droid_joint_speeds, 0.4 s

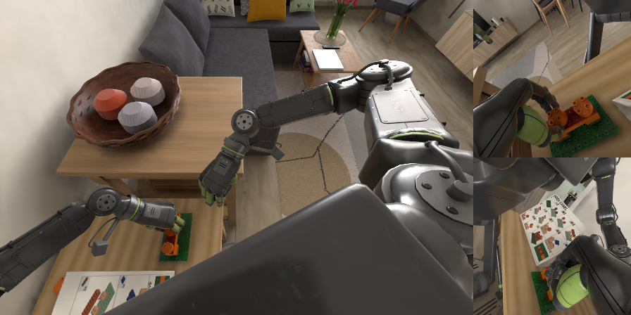R joints 75 50 -103 118 129 -49 -79, 255 -62 927, -21 26 -94, -48 81 33, 0, tips 21 44 80, 17 48 125, 6 43 74, -10 40 67, -22 39 60. L joints 44 46 -78 107 90 -63 -65, 288 105 801, -7 2 -100, 43 90 -1, 24, tips 15 -25 124, 24 -65 125, 6 -64 125, -10 -43 56, -22 -42 51. Torso joints 469. Base. Head -26 58. Camera 85 -31 1423, 48 -23 -85, -44 -90 0

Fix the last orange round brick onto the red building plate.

[0.00, 0.00, 0.00, 0.00, 0.00, 0.00, 0.00, 1.00, 0.000, 0.000, 0.000, 0.000, 0.000, 0.000, 0.000, 0.000, 0.000, 0.000, 0.000, 0.000, 0.000, 0.000, 0.000, -0.05, 0.04, 0.00, 0.01, -0.04, 0.07, -0.04, 0.90, 0.000, 0.000, 0.000, 0.000, 0.000, 0.000, 0.000, 0.000, 0.000, 0.000, 0.000, 0.000, 0.000, 0.000, 0.000, 0.000, 0.000, 0.000, 0.000, 0.00, 0.00]
